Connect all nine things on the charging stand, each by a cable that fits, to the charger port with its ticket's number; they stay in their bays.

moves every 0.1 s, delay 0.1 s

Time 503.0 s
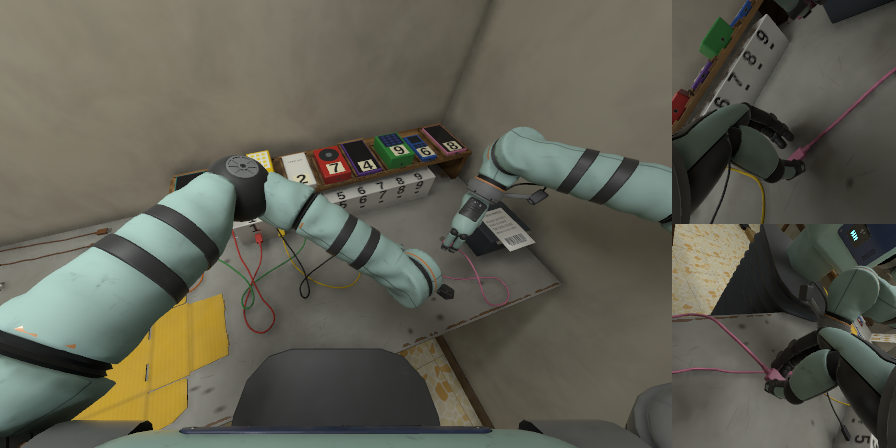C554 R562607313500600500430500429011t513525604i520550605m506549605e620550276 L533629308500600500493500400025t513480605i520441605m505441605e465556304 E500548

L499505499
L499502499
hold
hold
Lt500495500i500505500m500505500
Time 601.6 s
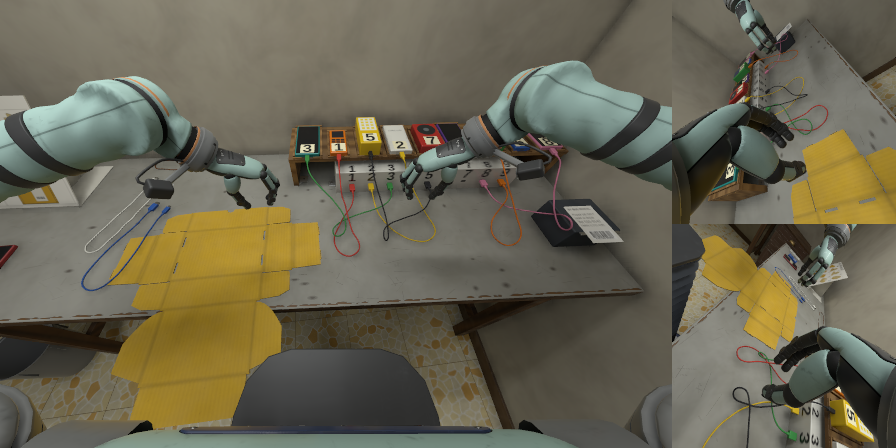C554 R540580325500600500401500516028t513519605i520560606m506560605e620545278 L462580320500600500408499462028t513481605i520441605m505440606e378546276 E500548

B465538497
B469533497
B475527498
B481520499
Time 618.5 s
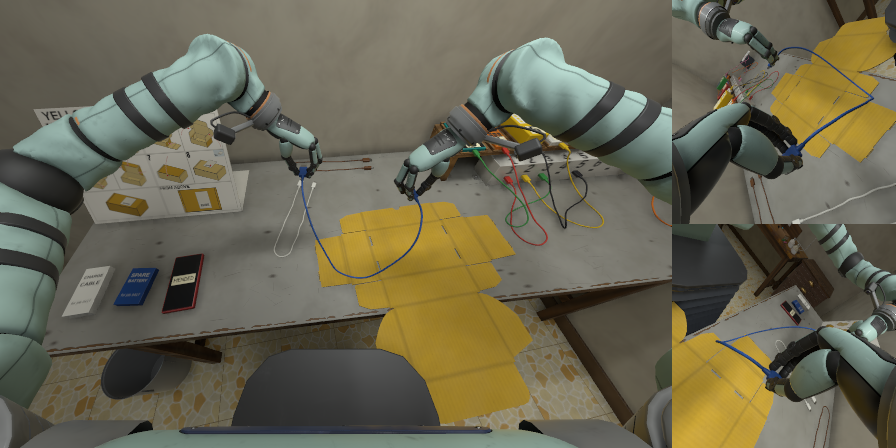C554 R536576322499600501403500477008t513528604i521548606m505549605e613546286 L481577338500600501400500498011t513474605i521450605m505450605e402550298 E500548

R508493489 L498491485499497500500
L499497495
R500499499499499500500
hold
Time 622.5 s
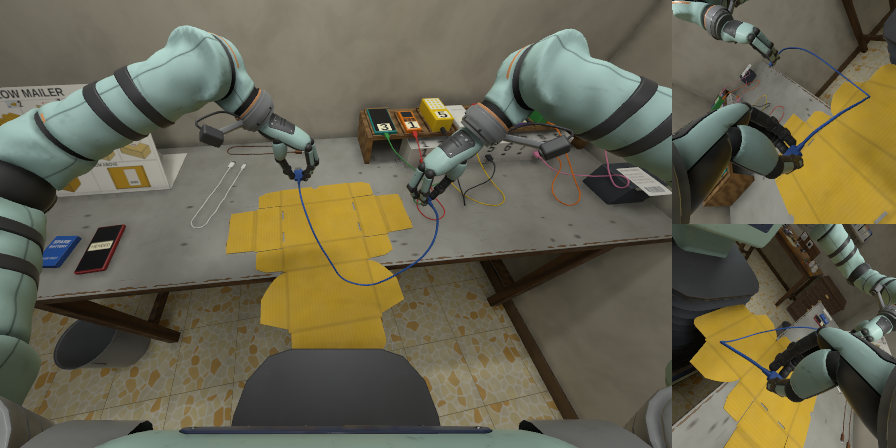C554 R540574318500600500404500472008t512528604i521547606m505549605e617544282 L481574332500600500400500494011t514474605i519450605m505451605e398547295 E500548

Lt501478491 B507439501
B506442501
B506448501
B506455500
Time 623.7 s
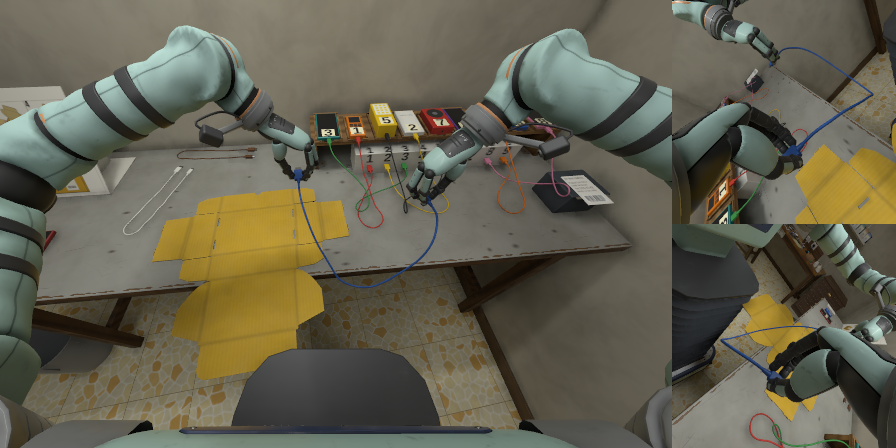C554 R540574318501600501404501472008t512528604i521547606m505549605e619545284 L481574333501600500400501495011t513474604i519450605m505450605e401547297 E500548

B531470501
B536465501
B540461500
B543458501
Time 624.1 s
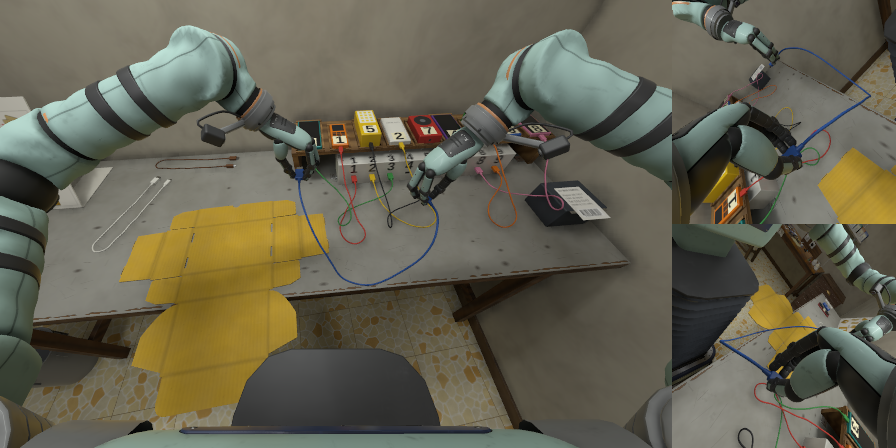C554 R540574318500600500404500472008t512528604i521547606m505549605e614545280 L481574333500600500400500495011t512474605i519450605m505450605e396547293 E500548

B546456501
B547455501
B547454501
B546455500
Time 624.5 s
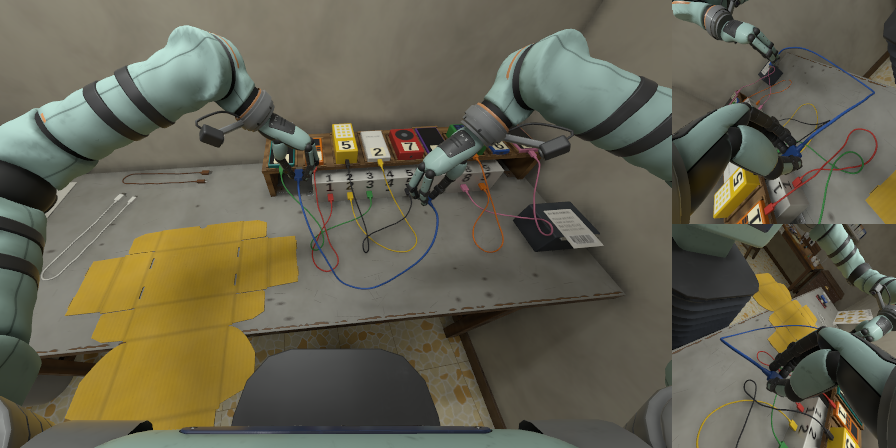C554 R540574318500600500404500472008t512528604i521547606m505549605e614545280 L481574332500600500400500494011t512474605i519450605m505450605e396547293 E500548

B543457500
Ri497488495m500494498 B540461501
B535466501
B530471500
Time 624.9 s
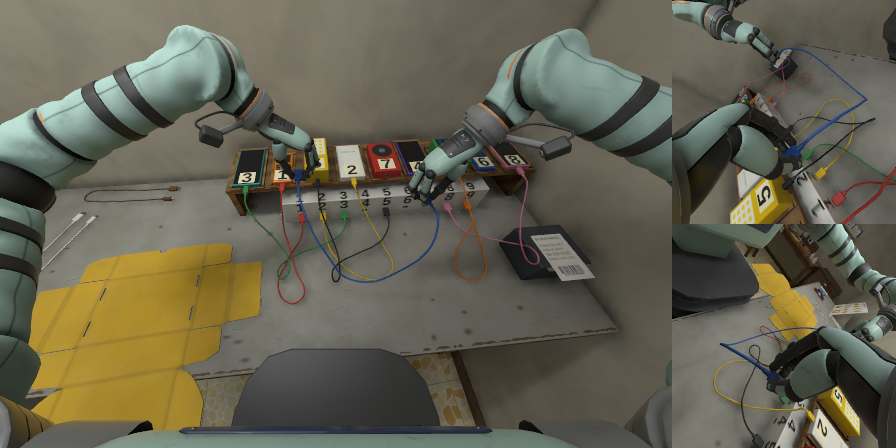C554 R539574317499600500404500472008t512528604i521547606m505550605e615544281 L480574332500600500400500494011t512474605i519450605m505450605e397547294 E500548

B524476500
B517483501
B510490501
hold
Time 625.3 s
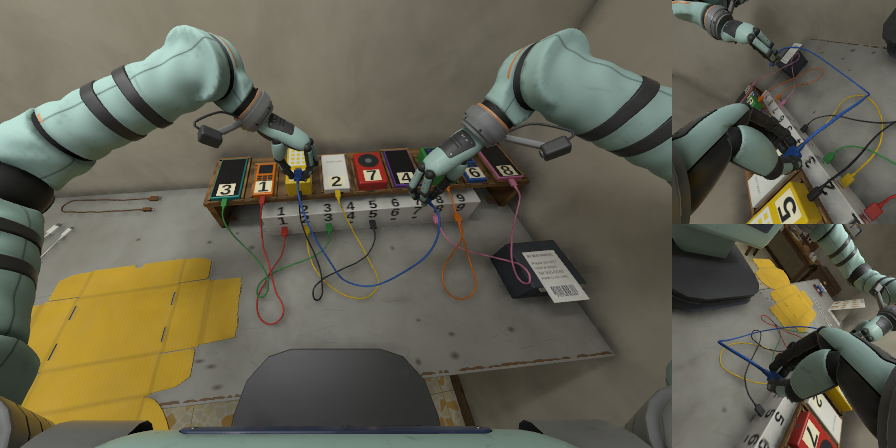C554 R539574317499600500404499472008t511528604i521547606m506550605e615544280 L480574331500600500400500494011t512474605i519450605m505450605e396547293 E500548

hold
hold
Rt504517494
hold
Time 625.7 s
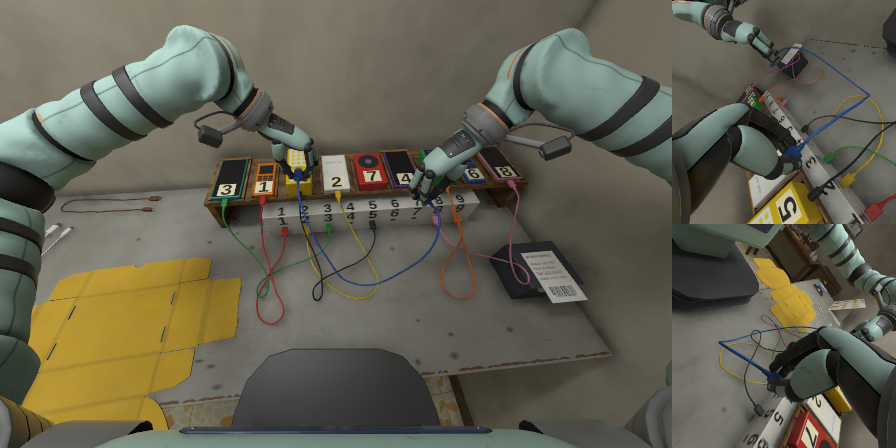C554 R540574318500600500404500472008t511528604i521547606m506550605e617545283 L481574332500600500400500495011t512474605i519450605m505450605e399547296 E500548

hold
hold
hold
hold
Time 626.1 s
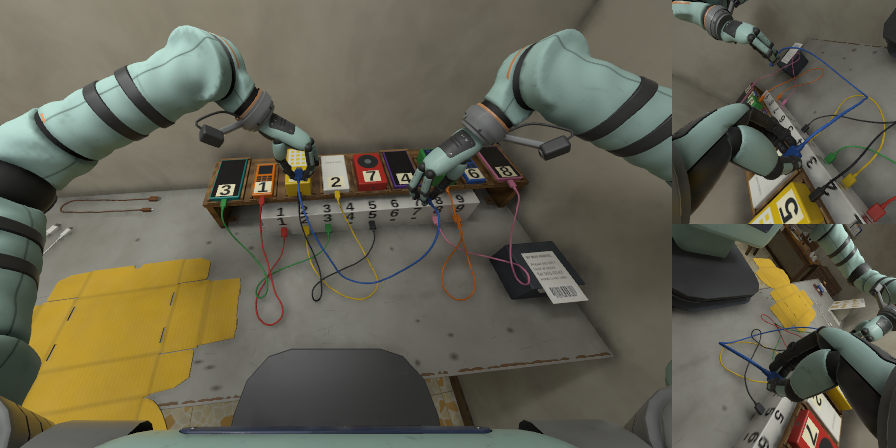C554 R540574318500600500404500472008t512528604i521547606m506550605e616544282 L481574332500600500400500495011t512474605i519450605m505450605e398547295 E500548

hold
hold
hold
hold
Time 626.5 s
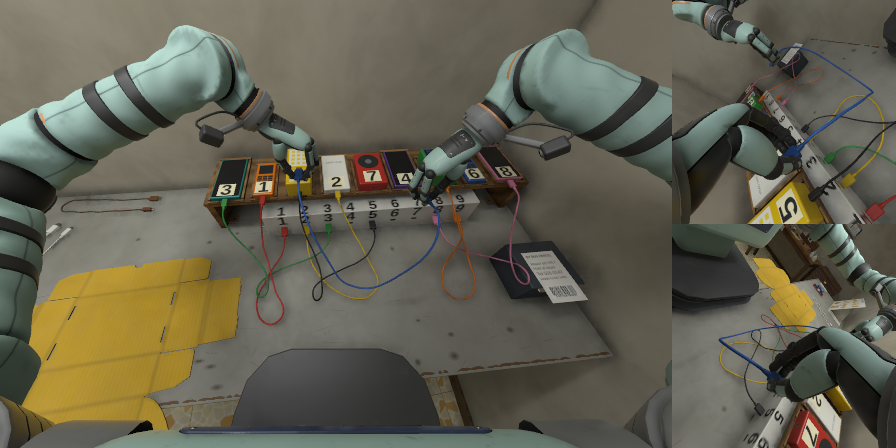C554 R540574318500600500404500472008t512528604i521547606m506550605e616544282 L481574332500600500400500495011t512474605i519450605m505450605e398547295 E500548

hold
hold
Rt505517494m499493496
R500499499 L502500498
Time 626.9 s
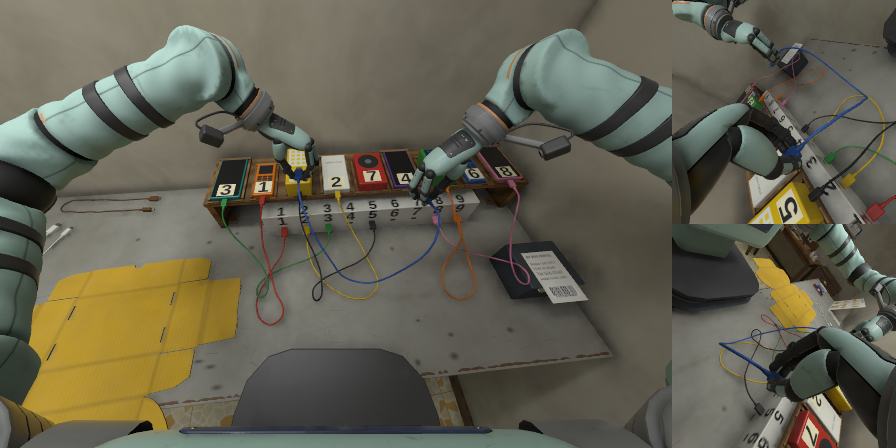C554 R540574318500600500404500472008t512528604i521547606m506550605e616544282 L481574332500600500400500495011t512474605i519450605m505450605e398547295 E500548

R505500503500503500500 L512505497
R510502507500506500500 L523511494500499500500
R515503510500508500500 L535517492
R518504512500509500500 L544521490500499500500t503478492
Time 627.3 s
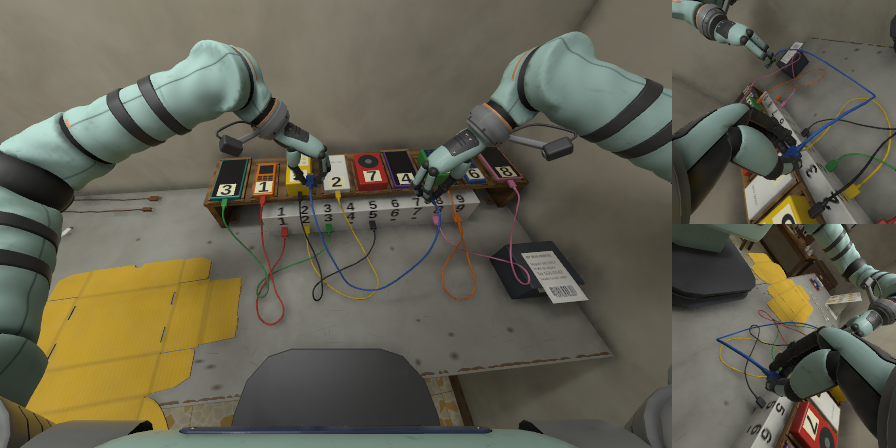C554 R543575320500600500403500478008t513528604i521547606m505549604e618545281 L488578331500600500400500494011t512474605i519450605m505450605e401548297 E500548

R518504513501510500500 L547523489
R518504513501510500500 L546524489501499499500
R518504513500510499500t502517494m500494498 L545523489501498499500
R517504513500510499500 L545523489
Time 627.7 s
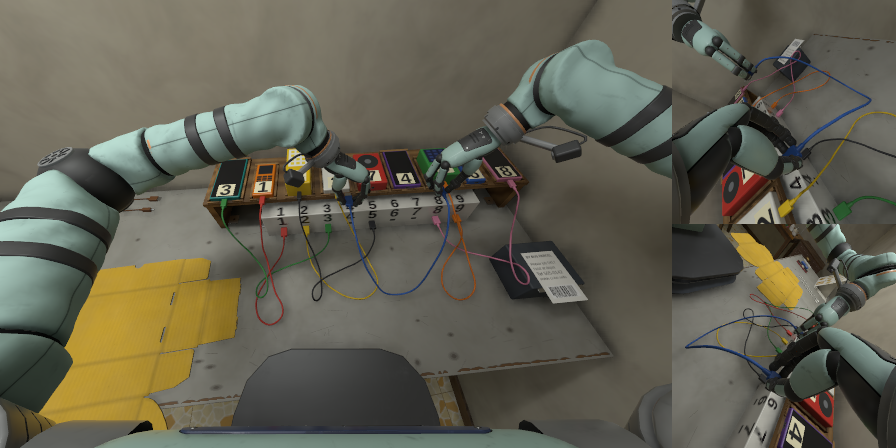C554 R551578327500600500400500493008t513528604i521547606m505549604e620545277 L509589327499600500400499492011t512474605i519450605m505450605e415554303 E500548

R517504513500510500500 L545524489
R518504513501510500500 L544526490501499499500
R518505513501511500500 L542529490
R517504512500510499500 L539530491500499499500
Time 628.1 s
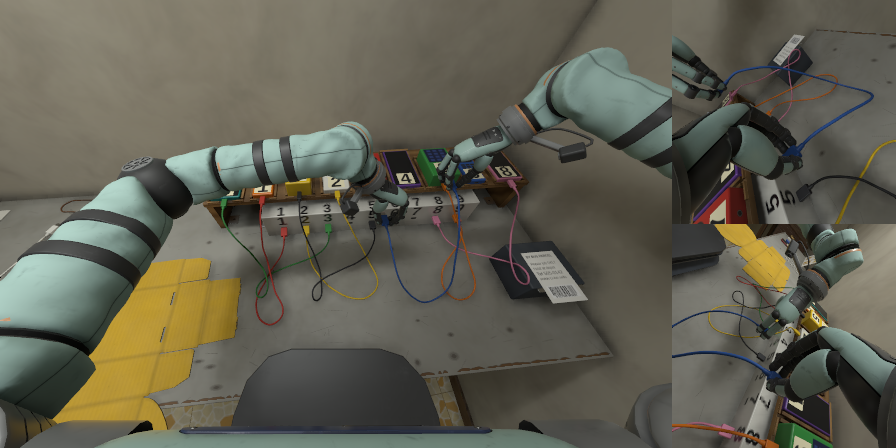C554 R559580333499600500400499508008t512528604i521547606m505549605e622546274 L529601323500600500400500491011t512474605i519450605m505450605e432560307 E500548

R513503510500508499500 L531527492
R509502508501507500500 L522522494501499500500
R505500504 L511512496
hold
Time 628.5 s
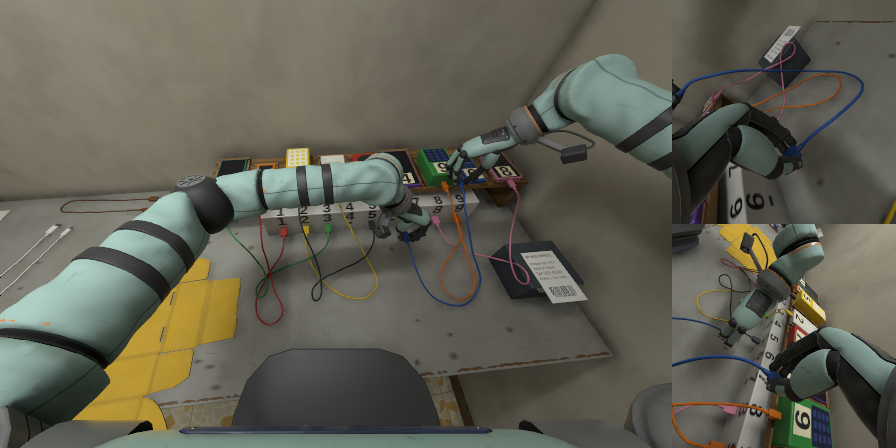C554 R565582338500600500402500520008t512528604i521547606m505549605e623546272 L542613320499600499401499490011t512474605i519450605m505450605e446567305 E500548

hold
hold
hold
hold
L498503506500502499500
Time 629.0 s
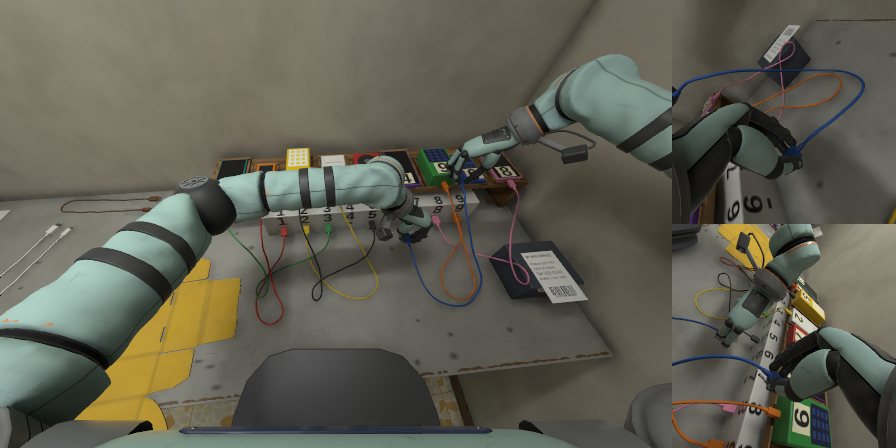C554 R565582338500600501402500520008t512528604i521547606m505549605e623546272 L542613320499600500401499490011t512474605i519450605m505450605e447568305 E500548

L496508513500504499500
L494512518500505500500
L493514521500506500500
L494513519501505500500
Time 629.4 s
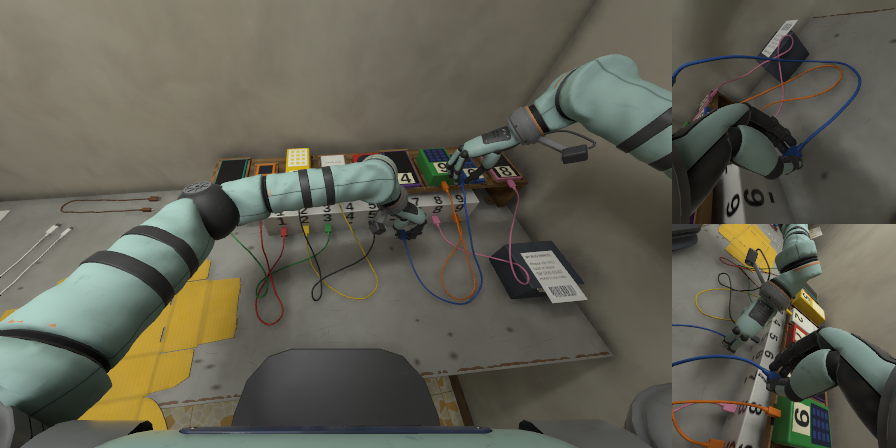C554 R565582338500600501402500520008t512528604i521547606m505549605e623546272 L540618327500600500400500496011t512474605i519450605m505450605e449571304 E500548

L495511517501503500500
L497507512501502500500
L498504508
L498503506
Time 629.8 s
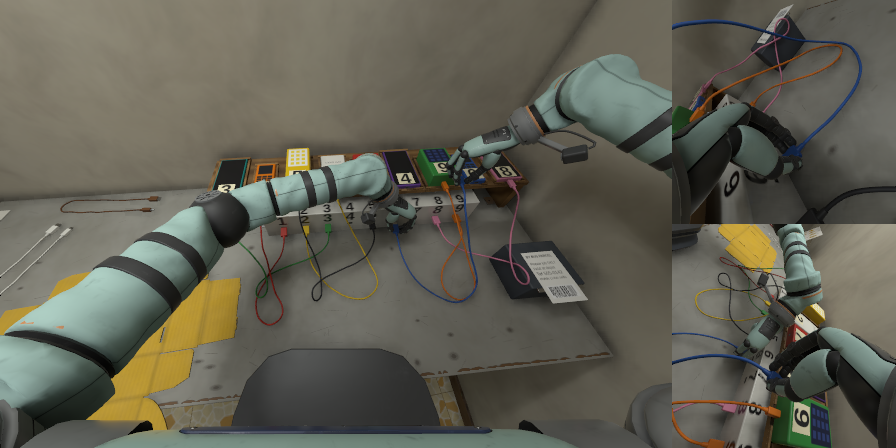C554 R565582338500600501402500520008t512528604i521547606m505549605e623546272 L539622334500600500400500501011t512474605i519450605m505450605e451573303 E500548

L498502504t501478492
hold
hold
hold
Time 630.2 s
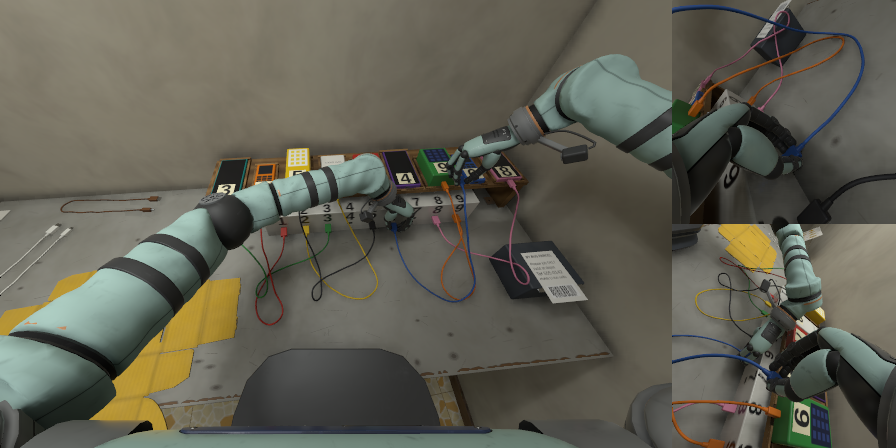C554 R565582338500600501402500520008t512528604i521547606m505549605e623546272 L538624336500600500400500501011t512474605i519450605m505450605e452574302 E500548

L499497499
hold
L499497500
L498498502
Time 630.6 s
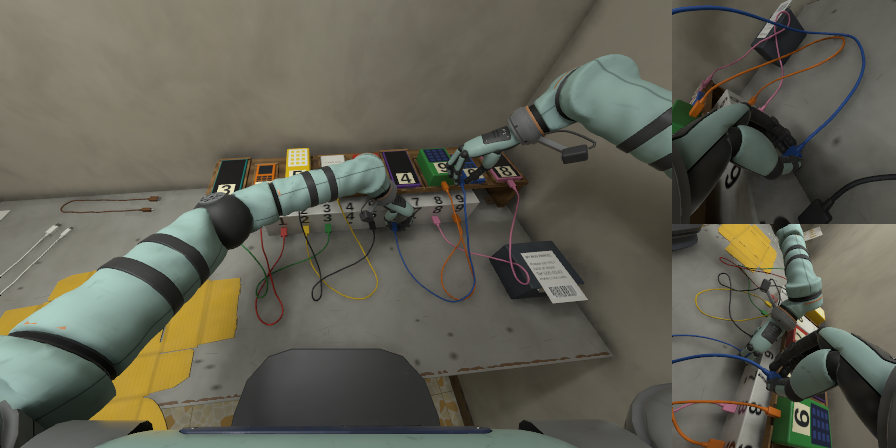C554 R565582338500600501402500520008t512528604i521547606m505549605e623546272 L538623337500600501400500501011t512474605i519450605m505450605e452574302 E500548

L498498502
L497498501
hold
L497499501
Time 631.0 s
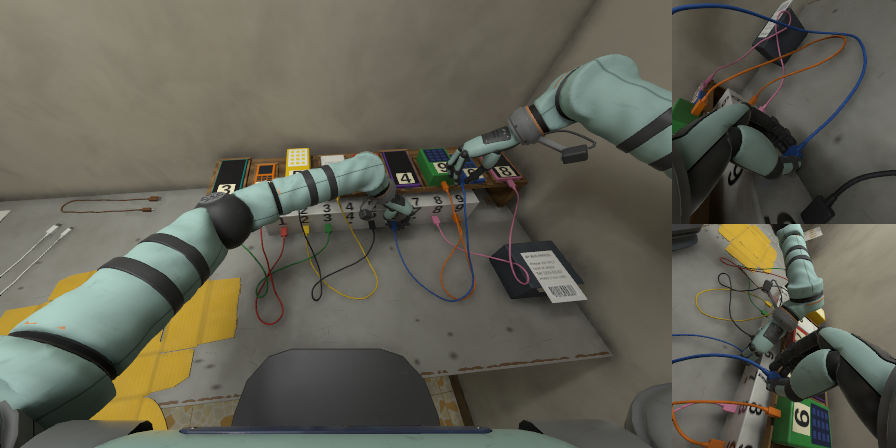C554 R565582338500600501402500520008t512528604i521547606m505549605e623546272 L538623337500600500400500501011t512474605i519450605m505450606e452574303 E500548

hold
L497499500500500500500
hold
hold
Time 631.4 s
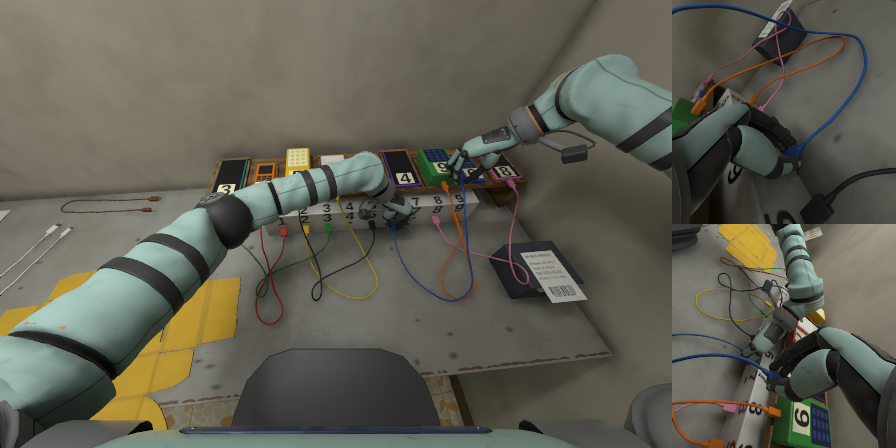C554 R565582338500600501402500520008t512528604i521547606m505549605e623546272 L538623337500600500400500501011t512474604i519450605m505450606e452574303 E500548

L498499502t503476491i499512495m499513493
L498499503500501500500t503474489i499514494m499515492
L498499504t503473489
L498500504
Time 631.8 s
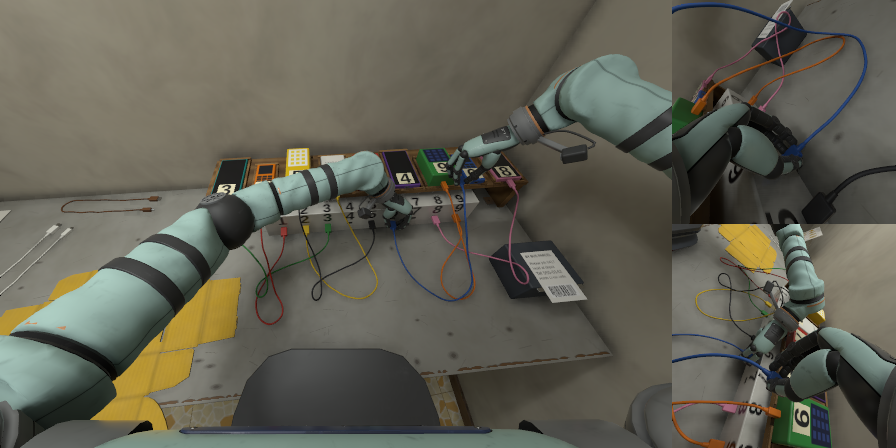C554 R565582338500600501402500520008t512528604i521547606m505549605e623546273 L538623338500600500400500502011t513474605i521451605m503450605e453574303 E500548

L498500504i496513495m501514493
L497499503
hold
Lt500473489i498515494
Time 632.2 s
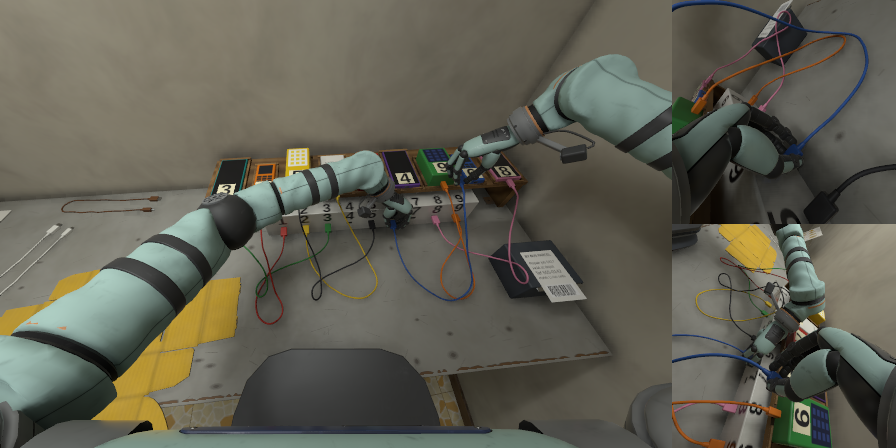C554 R565582338500600501402500520008t512528604i521547606m505549605e622546273 L538624339500600500400500502011t514473605i519449606m502450605e453574303 E500548

Lt501470486i497518492m502516492
L497499503500495500500t502464481i496520490m502519489
L497499504500491500500t502463480i497521490
L497499505501491500500i497521489m499520488
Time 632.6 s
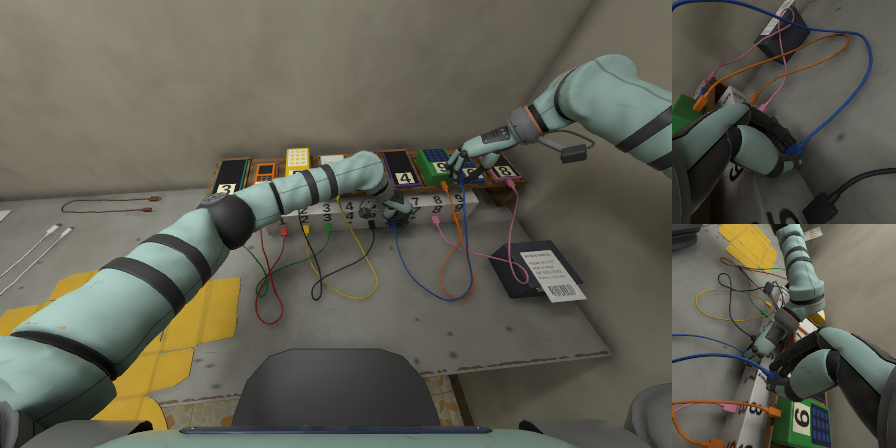C554 R565582338500600501402500520008t512528604i521547606m505549605e622546273 L538624339500600499400500498010t514473605i521450605m505450605e453574303 E500548

L497499506501493500500i495519490
L496499507
L495500507
L494500507
